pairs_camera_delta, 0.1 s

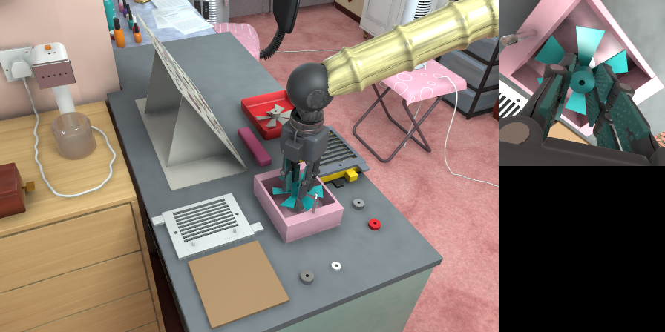R 105 36 918, -2 76 65, 80 40 -45, 25. Base. Camera 705, 2 -76 -65

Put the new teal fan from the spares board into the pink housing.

position x=+0 y=+1 z=+2 grip=-25 | base forward=+0 left=+0 turn_left=+0.0
